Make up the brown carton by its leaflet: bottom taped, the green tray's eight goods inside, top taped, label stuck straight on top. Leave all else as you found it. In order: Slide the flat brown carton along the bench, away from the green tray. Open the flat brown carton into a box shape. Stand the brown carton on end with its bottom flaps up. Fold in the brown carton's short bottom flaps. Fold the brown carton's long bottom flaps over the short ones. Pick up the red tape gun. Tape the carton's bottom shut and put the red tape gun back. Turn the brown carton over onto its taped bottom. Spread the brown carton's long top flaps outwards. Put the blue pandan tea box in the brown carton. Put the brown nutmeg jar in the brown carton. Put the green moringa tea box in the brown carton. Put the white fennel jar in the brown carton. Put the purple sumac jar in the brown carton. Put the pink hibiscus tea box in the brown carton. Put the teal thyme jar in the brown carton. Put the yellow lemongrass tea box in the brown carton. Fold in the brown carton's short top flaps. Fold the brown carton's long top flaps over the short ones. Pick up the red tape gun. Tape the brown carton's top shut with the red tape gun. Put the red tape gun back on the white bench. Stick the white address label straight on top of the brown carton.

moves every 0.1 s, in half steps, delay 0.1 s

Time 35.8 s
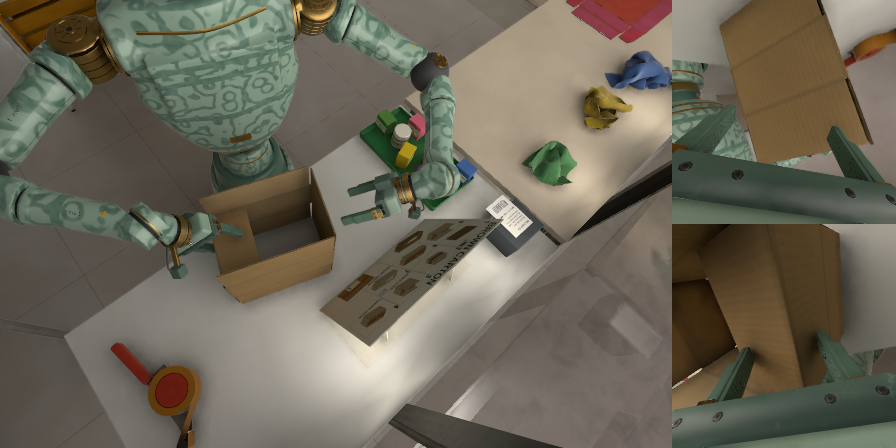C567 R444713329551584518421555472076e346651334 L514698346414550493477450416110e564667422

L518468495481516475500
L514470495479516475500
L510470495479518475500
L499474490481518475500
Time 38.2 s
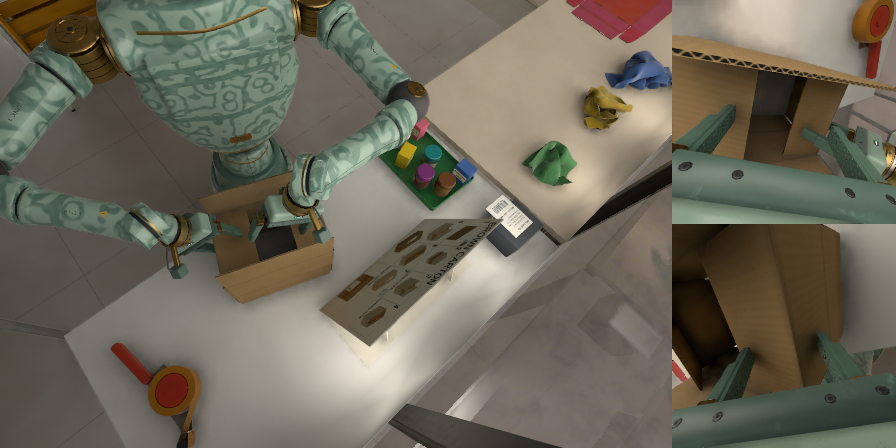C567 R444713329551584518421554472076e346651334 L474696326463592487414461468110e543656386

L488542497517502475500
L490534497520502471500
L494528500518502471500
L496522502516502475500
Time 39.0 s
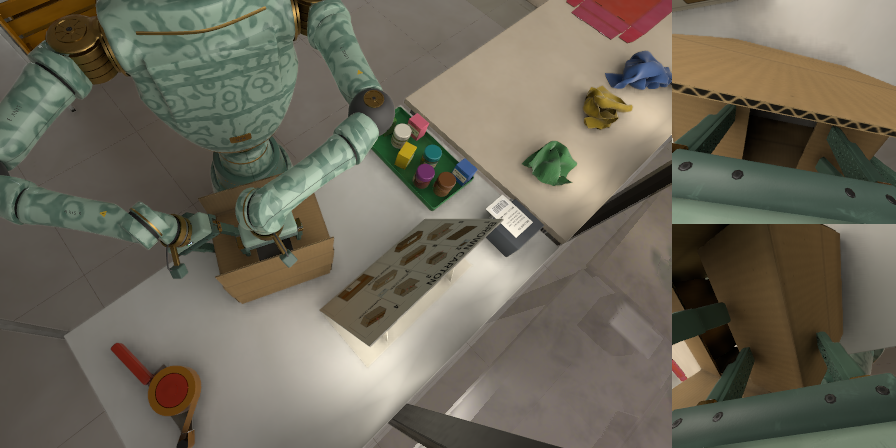C567 R444713329551584518421555472076e346651334 L471707325498600507406501466110e523647373

R492488498 L500506502
R486468495500500500494 L500508502
R486438495498500504500 L500510502
R492414498495500510484 L500510502502500502500
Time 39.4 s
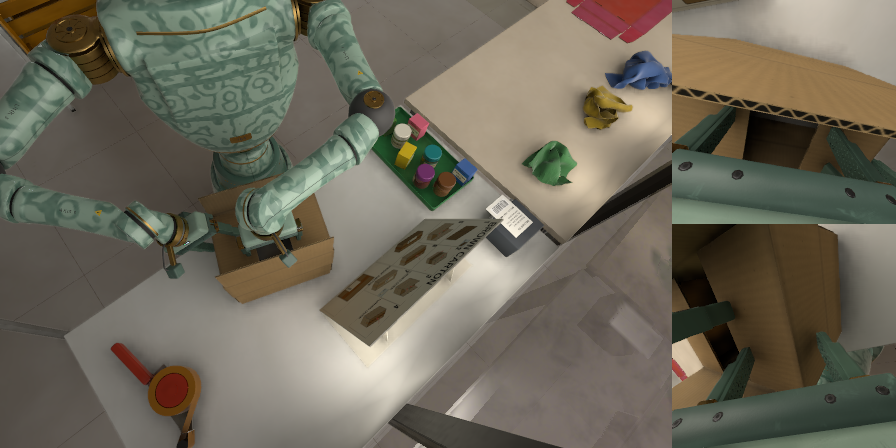C567 R442710329551584518421555472070e344649335 L471708325498600507406500466110e523648373

R498416498491500519500 L500514502
R502428498486500529484 L500514502
R504438500482500533500 L500512502
R504442502482502533481e555420491 L500512502
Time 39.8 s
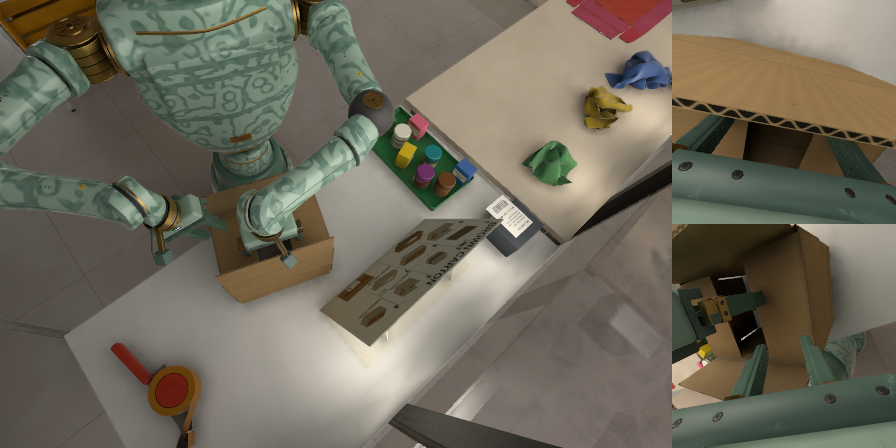C567 R441691328536593510413538468038e351633333 L471709325497600507406500466110e523649373

R505444512482502531500
R513446525482502529490 L500510502
R525460556485502519500
R535478582490500507492
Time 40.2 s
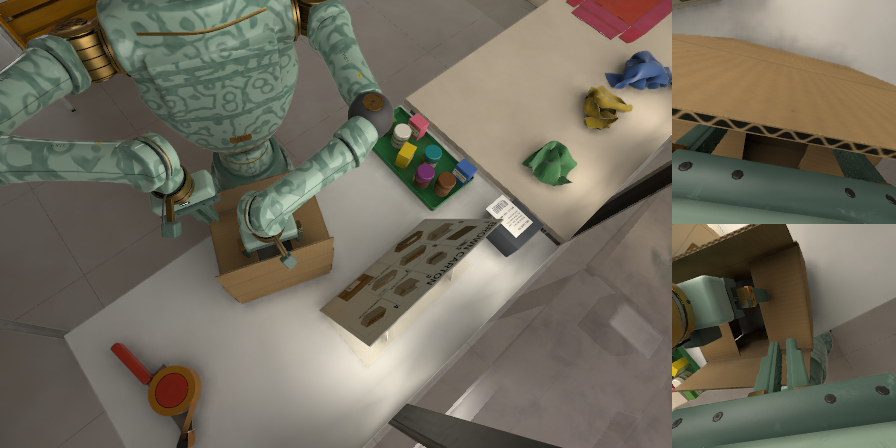C567 R443680332515599497407513466008e364618333 L471710325497600507406500466110e523649373

R541492595492500500500
R542504597494500498500
R543518591494498498500
R542532577494498496500
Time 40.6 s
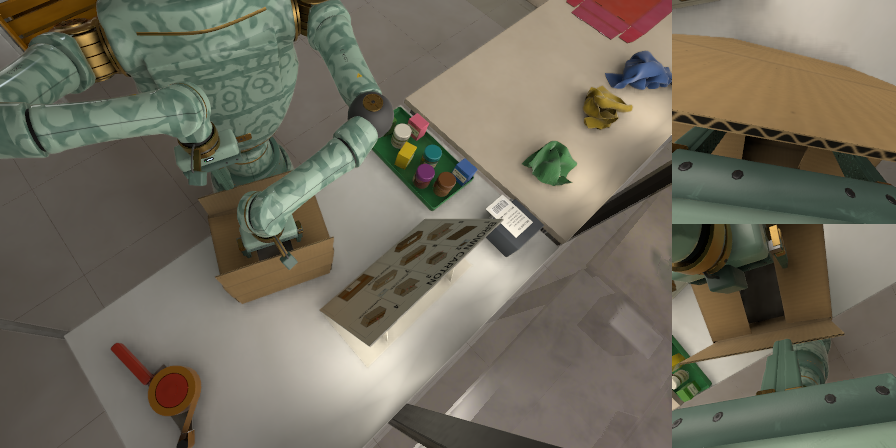C567 R451679350514599490407510466000e375615333 L471710325497600507406500466110e523650373

R532538534490500495500
R521534487488500495500
R516526459486500493500
R517520451482500493500
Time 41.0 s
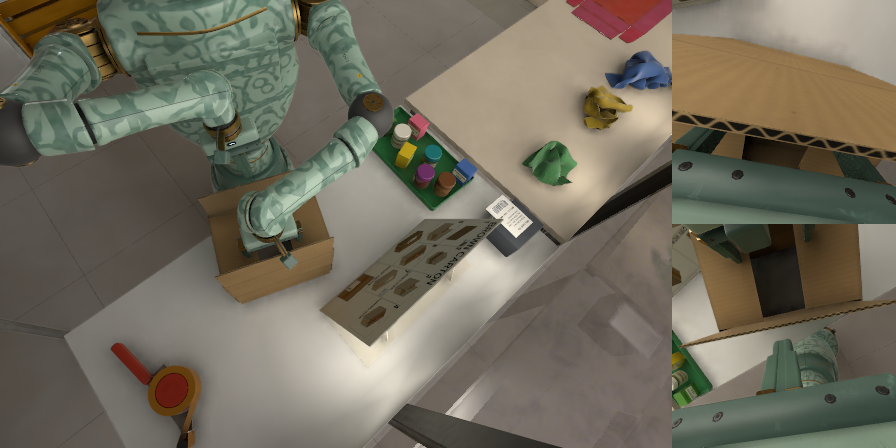C567 R458687357517597482407510464000e387616332 L471710325497600507406500466110e523650373

R517522451479500491500
R517528453475500490500
R515536457473500490500
R514540463473500490500
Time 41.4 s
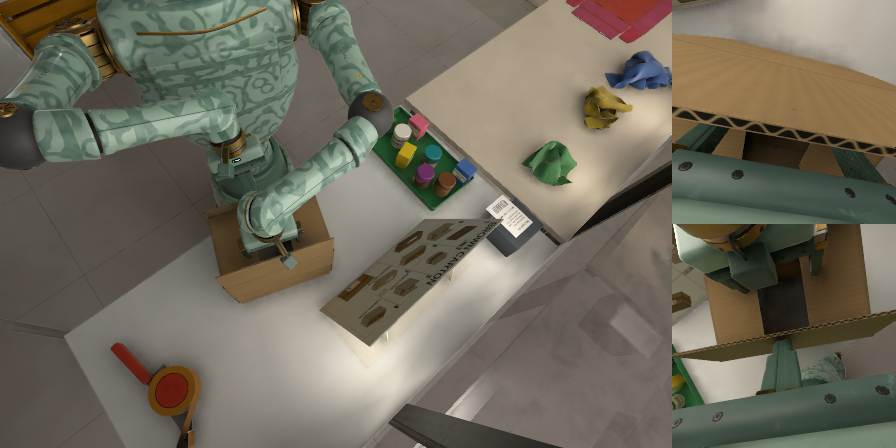C567 R461691348522592469408510463000e389617332 L471710325498600507406500466110e523650373

R510540473478500493500e528508502
R507534480484500495500e526512502
R503522490490500497500e514508499
hold
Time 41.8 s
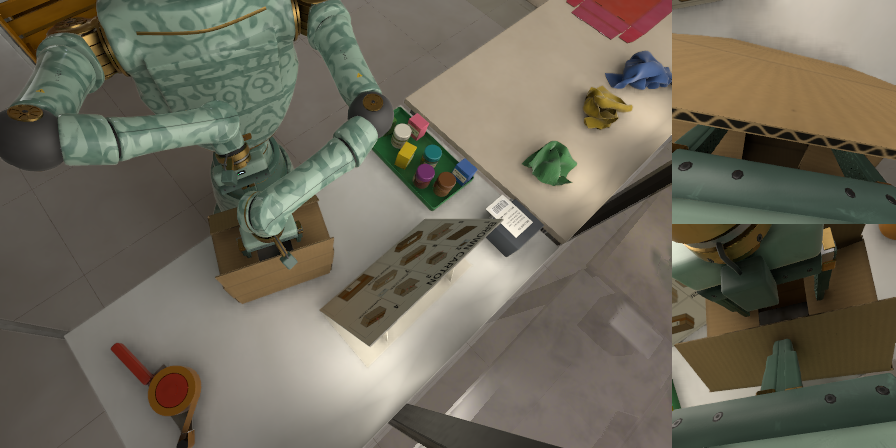C567 R464699341528583453408509461000e395619332 L471710325497600507406500466110e523649373

R498506500502500500500
hold
hold
L502488500502500502497
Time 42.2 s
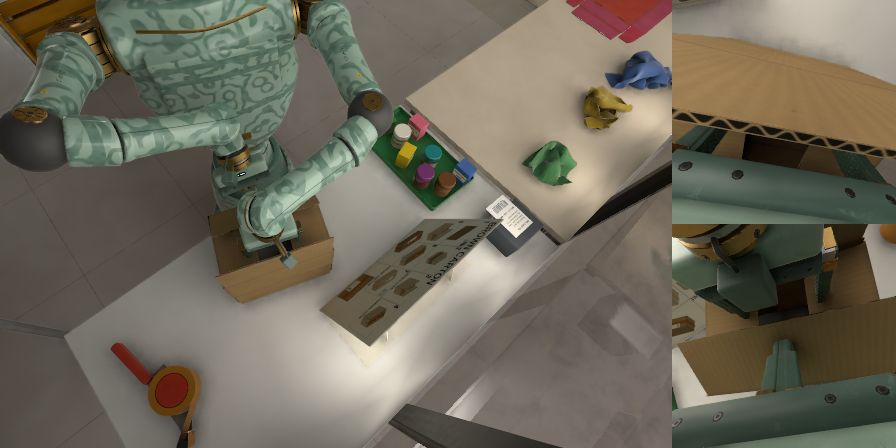C567 R464699341529583452408509461000e394619332 L471710325497600507406500466110e523649373

L502468500500500502500
L502438496496500502486
L505414490494500502460
L507400478486500505463
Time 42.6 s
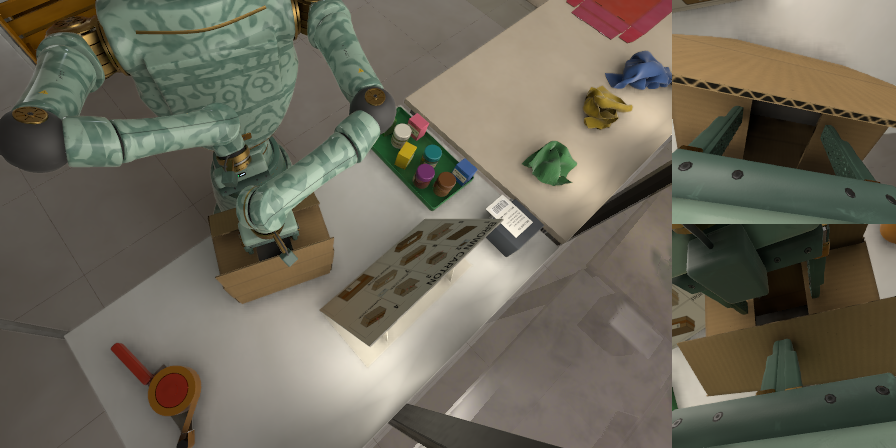C567 R464699341529583453408509461000e394619332 L471700324496600505406498466078e524642373

L510402469477500509460
L514418461473500514500
L519440453471502518485
L523466445473502522500e535526516
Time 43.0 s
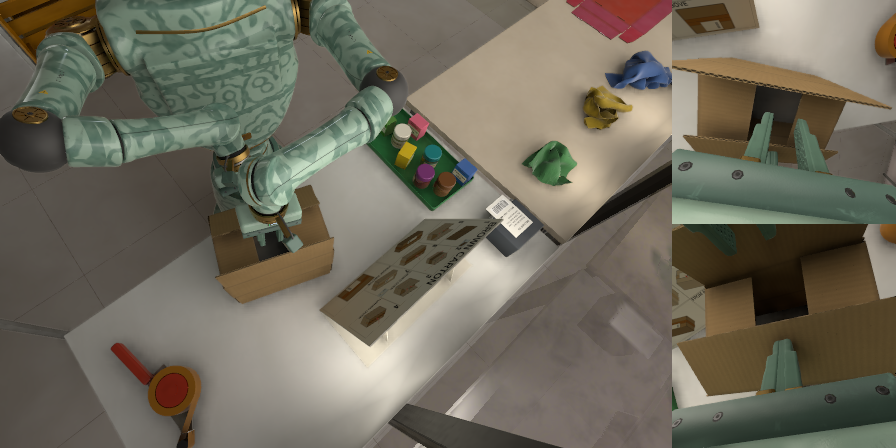C567 R464699341529583452409510461000e394619332 L473683318490599491407487467027e528636376

L523490443475504525488
L525510445475504525500
L523520453479504523500
L507530484487502513500
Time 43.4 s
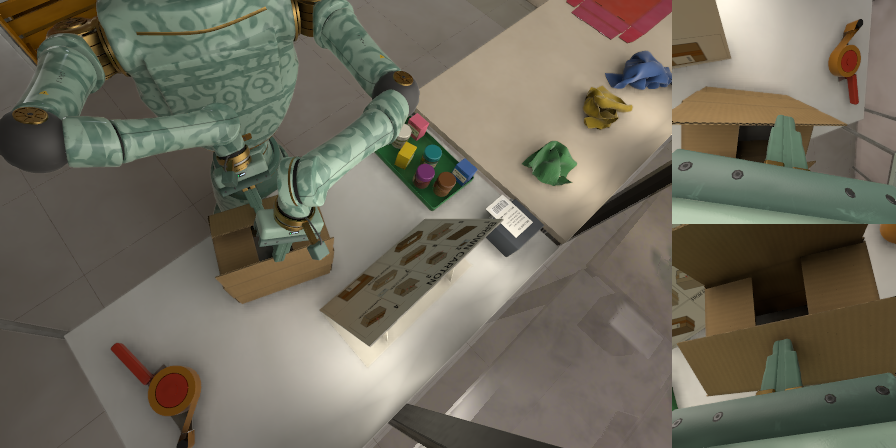C567 R464699341529583453408509461000e394619332 L479679306472592472410465474000e535643379

L493536518496500506500
L484530541506500502500
L483522551514500505500
L481526553520500507500
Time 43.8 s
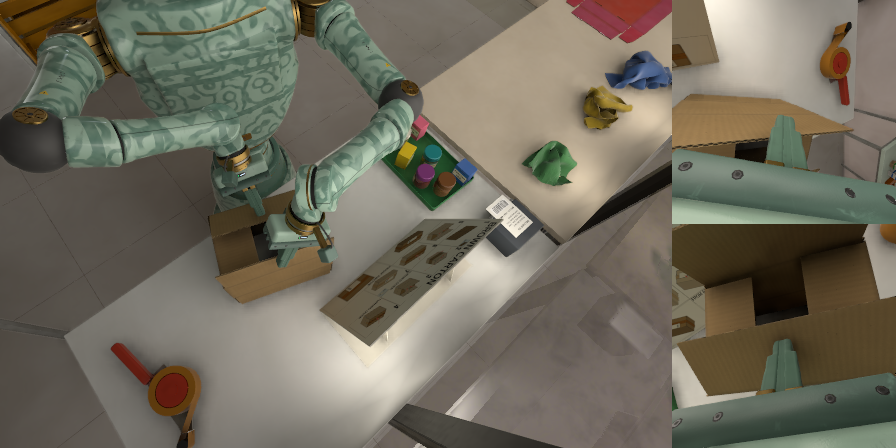C567 R464699341529583453408509461000e394619332 L478686309466589470413458476000e540651383

R500506500 L481536551524500507500
R500508496 L481544545522502507500
R500510494 L484548539516502505500
R500516492 L488552533
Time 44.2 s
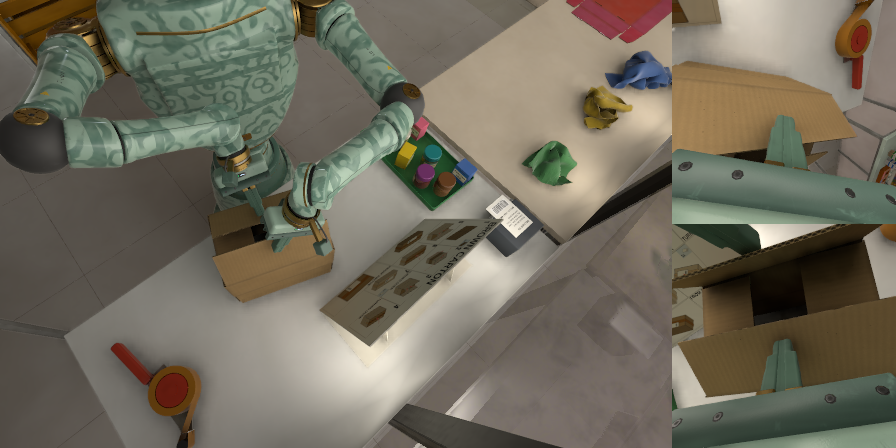C567 R464700341529584453408509461000e394620332 L474694319461590482415457470000e541656384

R503524488 L490554529
R503526488 L493552520
R503522490 L495542512
R500514492 L498526508
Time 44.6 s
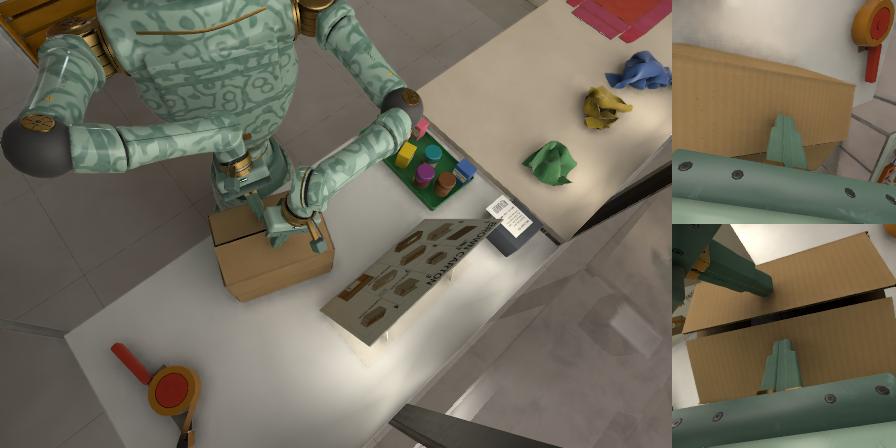C567 R465703340529584453408510461000e395623331 L473703323460590484415457469000e542661386

hold
hold
hold
R494488500502500502500 L502488498502500500500
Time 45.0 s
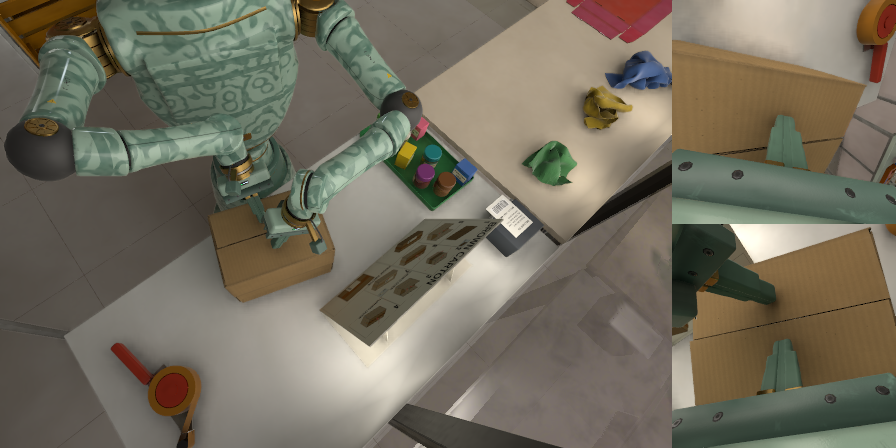C567 R465705340529584453408510461000e395624331 L472706324460590484415457469000e542662387

R488470503506500502500 L504468496
R478444507514500505500 L511442491
R467424508522500505510 L519420489
R464426502528498502508 L532410502
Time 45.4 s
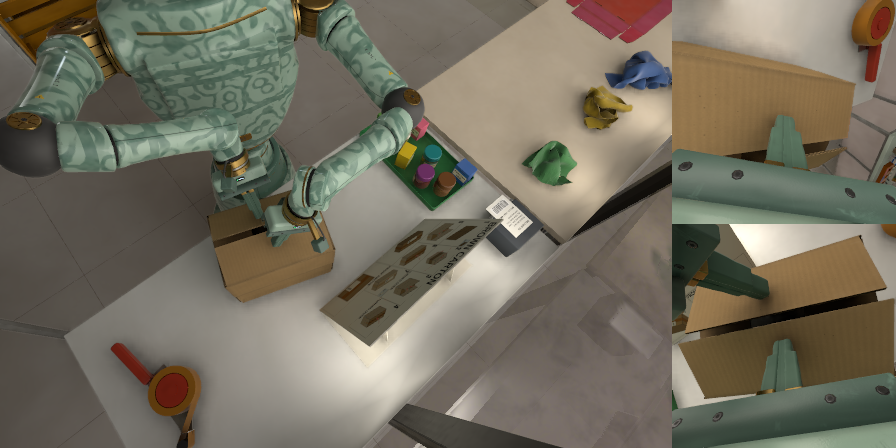C567 R463698340527586458408510461000e390620331 L474699323460590485415457469000e542658386

R464440496532496498500 L543412517500502500510
R467454490536496496504e410504503 L551426525496506500507
R467462484536496494510 L552442529490510499510
R467466482537496492500 L545464527484518501500
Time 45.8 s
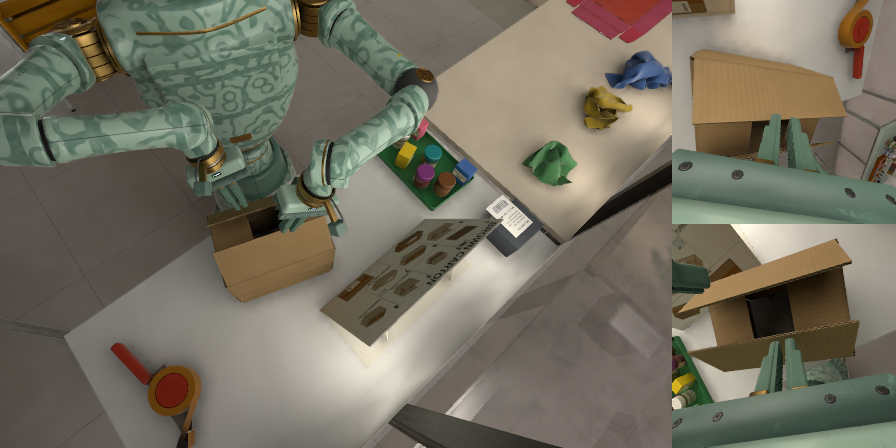C567 R455685339528594479409519463010e371617332 L482680325460590484415457471007e548648389

R465468482535496492511 L533484522478524501509
R457470473533496490500 L525498517476526501500
R446474463531496490515 L521500515476526501509
R433486450521496487500 L521500515476524501500
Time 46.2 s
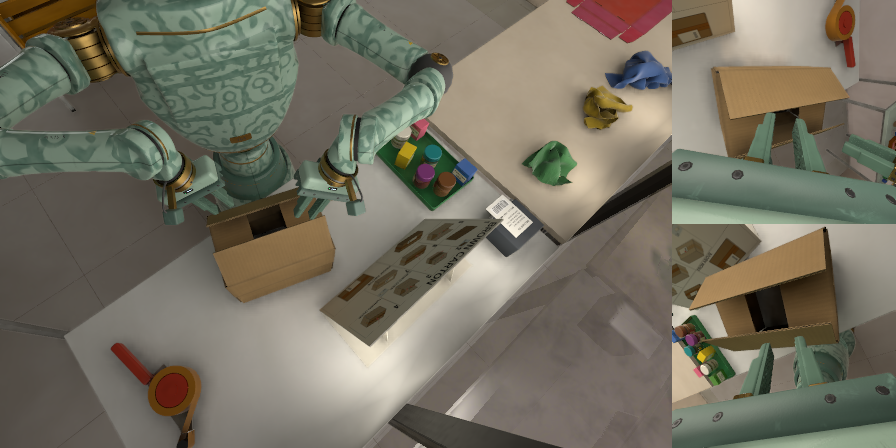C567 R447677334535594505412534467027e355623333 L490676330456587477412453492023e556648399

R425496440511498487515 L521500515476524503509
R424504437505500488500 L519502515476526503500
R426512436499498488503 L521502515476526501509
R434530434485496489500 L521500515476526501500
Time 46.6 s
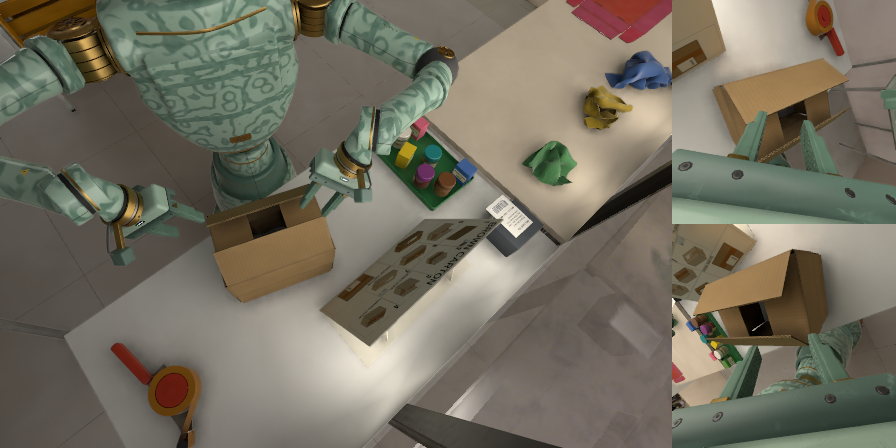C567 R430676320545588516417548470060e336632340 L495676334449581470414454521050e562652410

R444546435474496492500 L521500515476526501509
R454556437468494494500 L521500515476524501500
R459558440464494494500 L521502515476524503509
R459558442462494494500 L521502517476526503500
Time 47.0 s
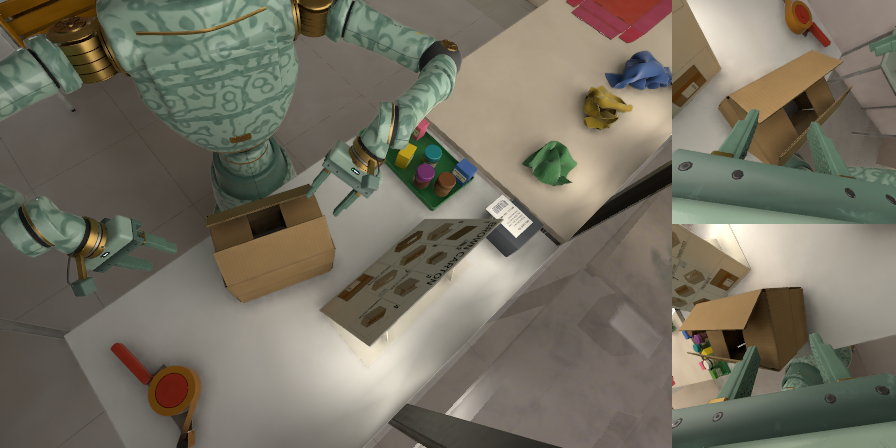C567 R419685307550586504422547460060e330637344 L500676336443575466420459543059e565654416

R459556442462494494500 L521500517476526501509
R459556442464494492500 L519500517476526501500
R461556442464494492500 L519502517476526501509
R461554442464494494500e485520515 L521500515476526501500
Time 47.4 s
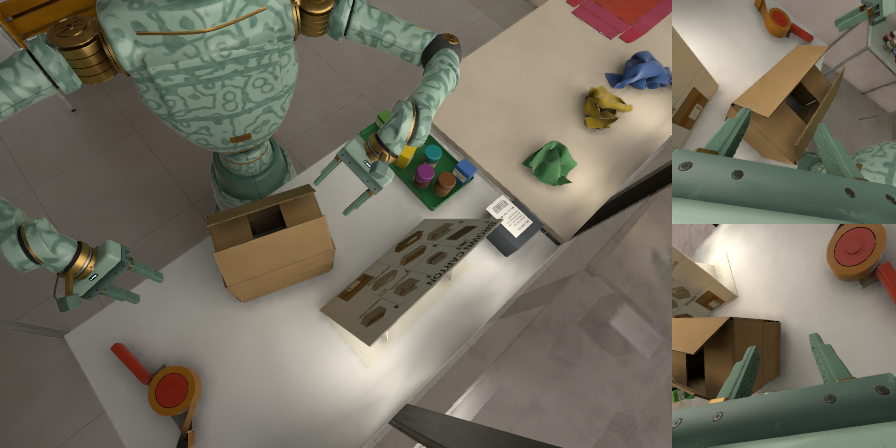C567 R410698294555582483426539444060e324644349 L504676340435568465431468565077e567657424

R461554444464494494500 L521500517476526503509
R461554444462494492500 L521500519476526503500
R461554444462494492500 L521502519476526501509
R461552442464494492500 L521500517476526501500
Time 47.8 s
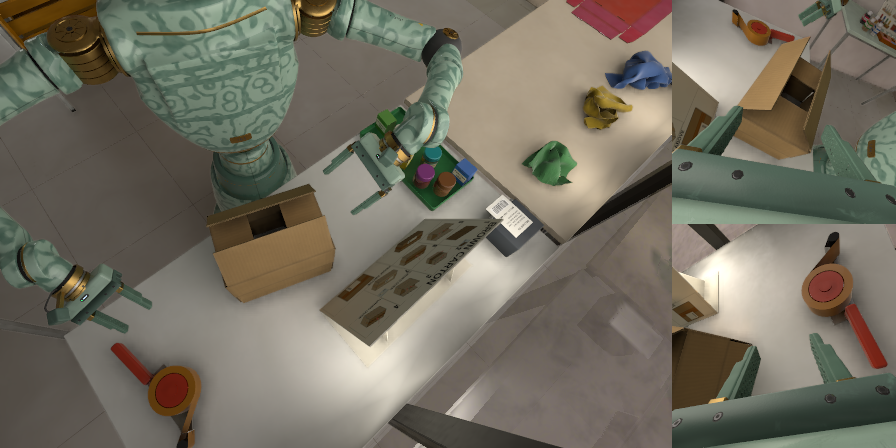C567 R402710281561572466431526432060e322649352 L509677344428560466446481582095e569659430

R463552442464494492500 L519502517478524501506
R463552442464494494500 L517502515480522501500
R463550446464494494500 L513500513482518501500
R470540458472496494500 L508500508490510501500
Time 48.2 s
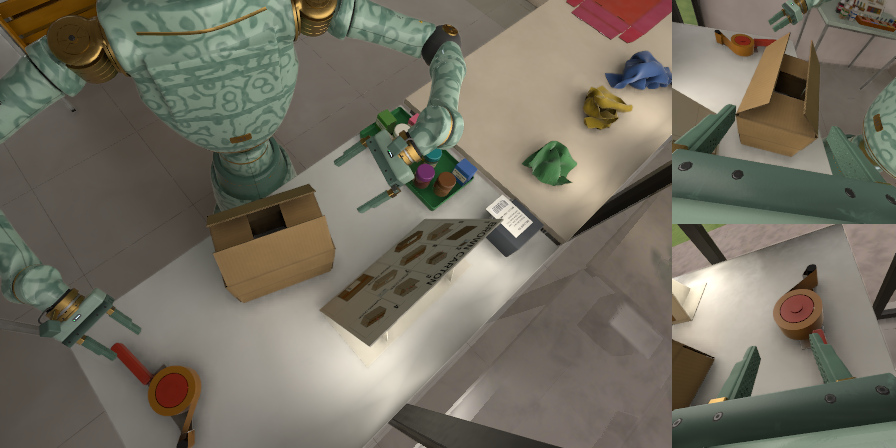C567 R393722268566557452436510424060e323661352 L513677347421554470462496592110e569660434

R480528473480498495500
R493512486
hold
R502498500
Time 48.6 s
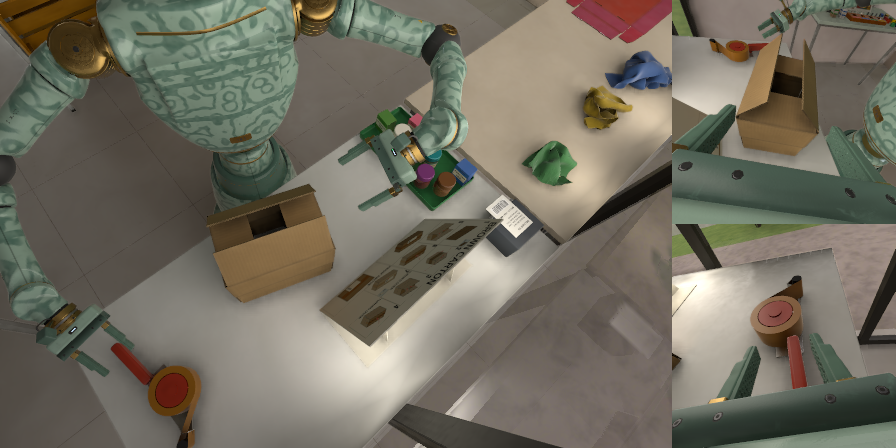C567 R388728261569547446438500421060e327672353 L514677348420552471466500594110e569660435

hold
hold
hold
R500512498
R498528496498502500500
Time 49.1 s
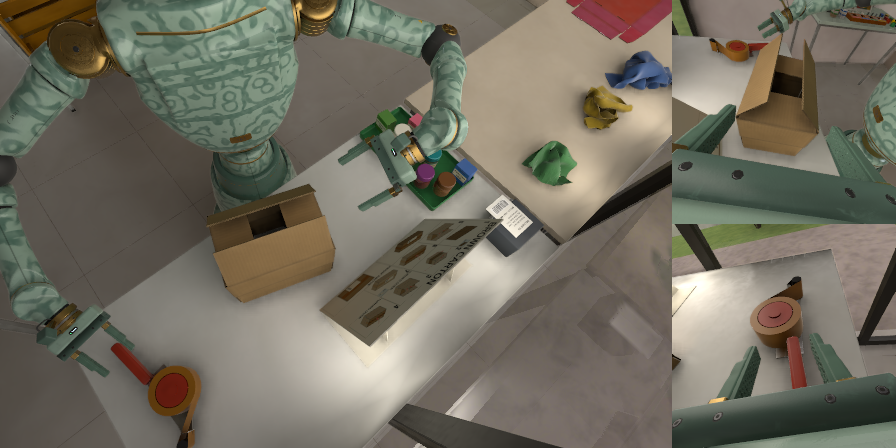C567 R388728261569547446438501422060e327672353 L514677348420552471466499594110e569660435

R498542496
R500550496500504500500
R500552496
R498548496
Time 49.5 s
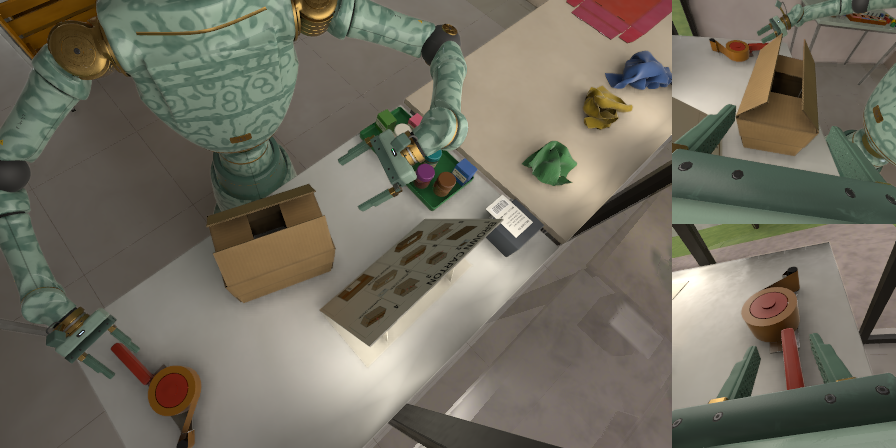C567 R388737260568547444437500423060e331679353 L514677348420552471466499594110e569660435

R498546498
R500540500498502500460
R500532502498502500460
R498520500500500500460
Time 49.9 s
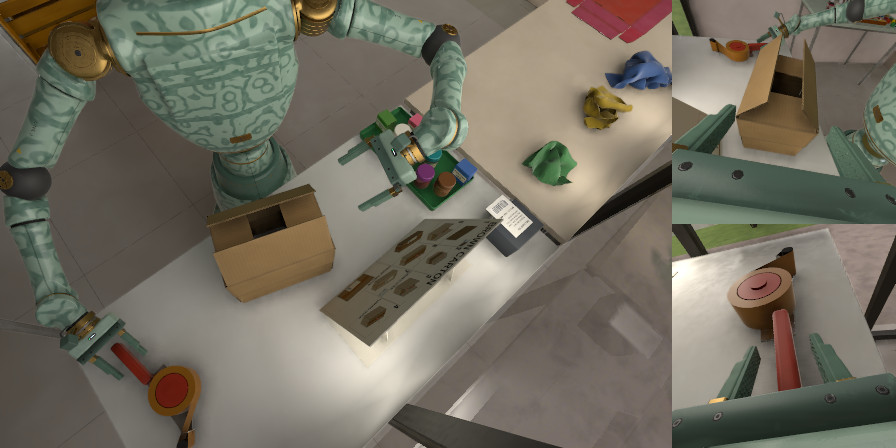C567 R388747260568547443436500423060e337686353 L514677348420552471466499594110e569660435

R500510500500500500471
hold
hold
hold
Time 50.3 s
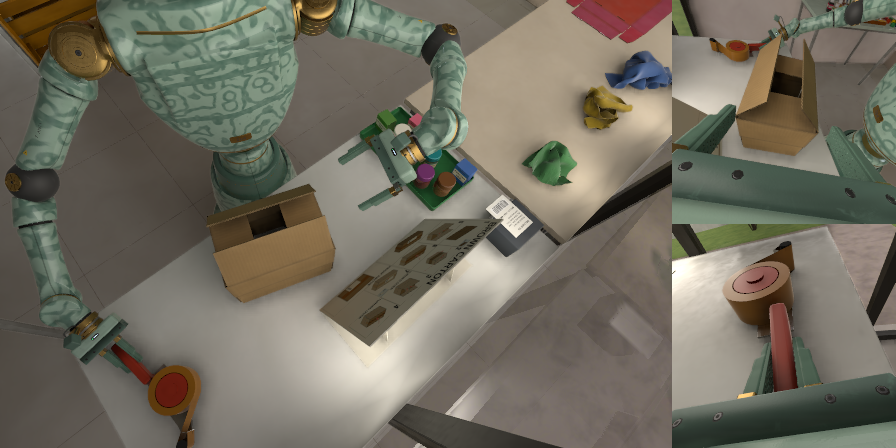C567 R388749260568546443436500423022e339688353 L514677348420552471466499594110e569660435

hold
R500490500 L484504495498500506500
R500470500 L467508488493500516500
R500442500 L447512485490498525500
R502418500 L435516484488498531500
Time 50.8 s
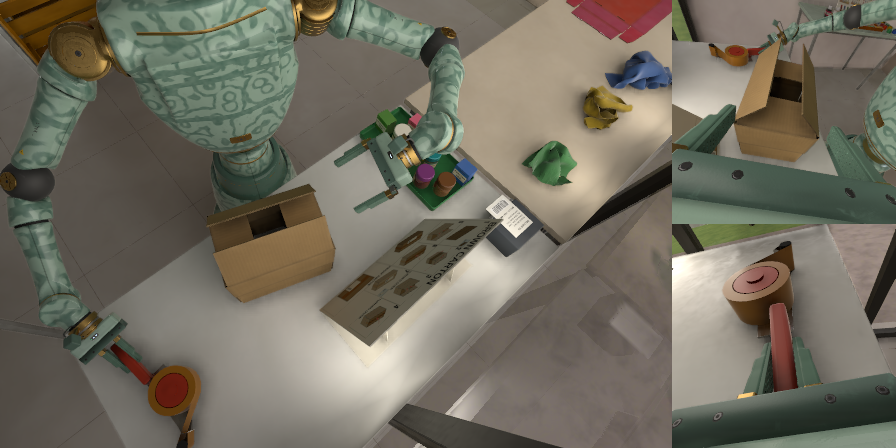C567 R388748260567548443436499424022e337685353 L511678347417547470466500594110e568662434

R502402506500498496500 L437522484486498533500
R501394512504498496500 L447526485486498533500
R502396530512498499500 L464534492486498533500
R503400550520496501500 L482542497488498531486
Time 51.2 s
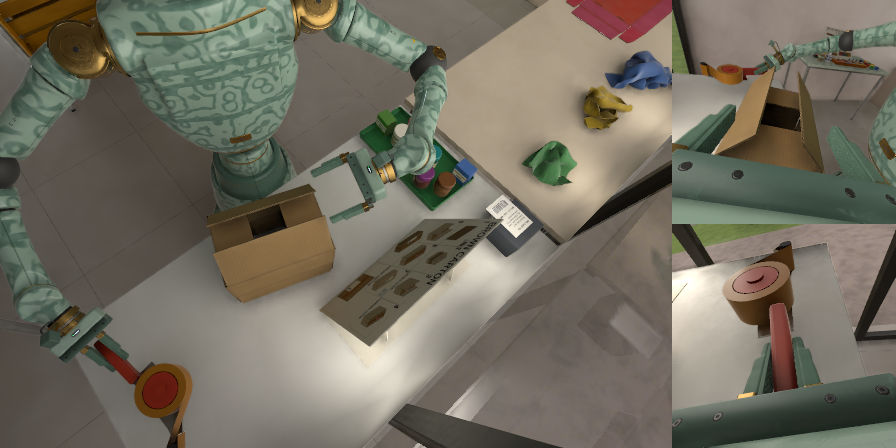C567 R387726261567551446436502423022e324666353 L496684343408519465465500594110e563678433

R502402562526496502500 L494544500490498525500
R504406564532496502500 L500542502493500518489
R504408564534496504500 L502542502495500514500
R504408560534498504500 L502544502495500512497
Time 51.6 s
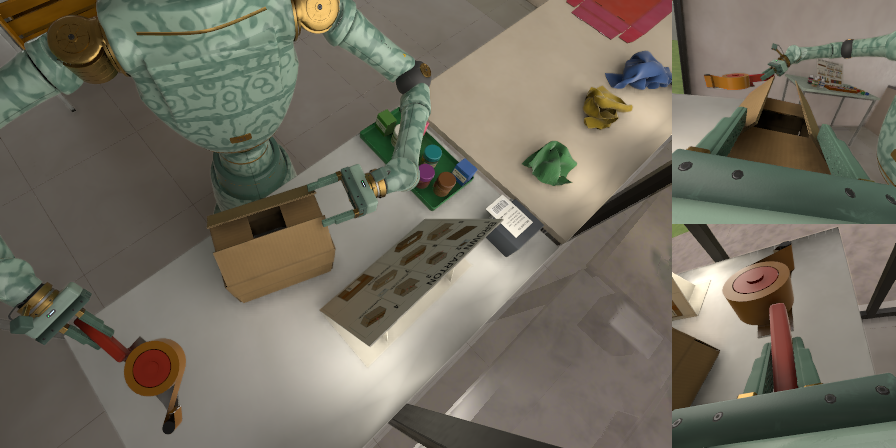C567 R387706275564566461438516423022e317651358 L495693343407500464464500593085e557688434

R507410556534498504500 L504540504495500512500
R509410551534496504500 L504538502495500512505
R509412547534496502500e507474490 L504536502497500510500
R512416543532498502500e511472485 L504532502498500508504
